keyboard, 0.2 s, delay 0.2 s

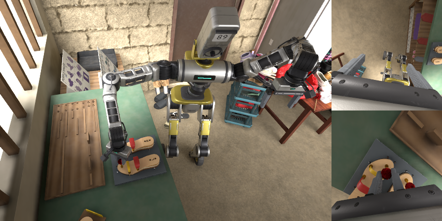R -166 912 508, -1 100 -3, -92 0 39, 24. L 496 557 591, 0 100 0, -100 0 -4, 110. Base. Camera 1787, 5 72 69, 100 -6 0

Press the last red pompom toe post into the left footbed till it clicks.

R> f6 w1 x12
